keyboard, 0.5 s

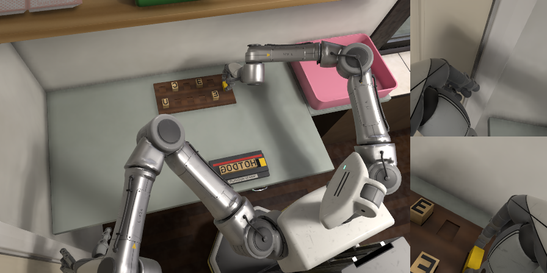R 171 1095 785, -17 98 -4, -22 0 97, 16, tips 15 27 134, 17 73 135, 7 47 80, -11 44 71. L -256 901 103, -34 67 66, 85 -8 53, 104, tips 9 10 133, 25 -112 135, 6 -113 135, -11 -113 131. Base. Camera 1137, 7 90 43, 100 -7 0

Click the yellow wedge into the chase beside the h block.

R> r38 x16 thumb 1 19 -6 index 3 -16 -6 middle 0 0 -6 ring 0 0 -4
